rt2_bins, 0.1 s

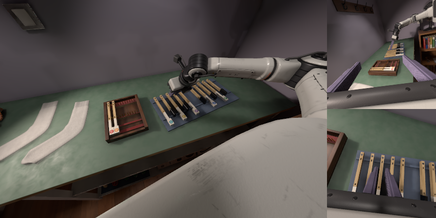R 519 -290 90, 50 0 -87, 0 -100 0, 21. L 420 336 261, 30 -95 -12, -95 -28 -13, 128. Base. Head -27 50. Camera 138 -35 499, 57 -29 -77, -45 -89 0

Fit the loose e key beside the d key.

0 128 128 128 128 128 129 213 128 128 128 128 128 128 0 128 128 128 128 128
